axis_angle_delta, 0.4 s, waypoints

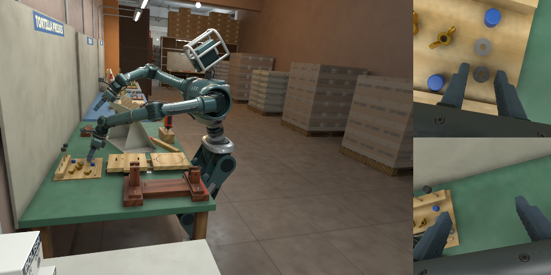R 643 -94 1068, 65 -2 -76, -4 -100 0, 82. L 673 86 835, 40 0 -92, 3 -100 1, 33. Base. Camera 505 1506 1387, -30 -91 -29, -95 29 8

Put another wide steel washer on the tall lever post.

right position: 0.0 0.0 0.0; rotation: 0.04 -1.00 0.08 0.1
left position: 0.5 0.0 -1.0; rotation: -0.03 -1.00 -0.04 0.2
base: 0.0 0.0 0.0
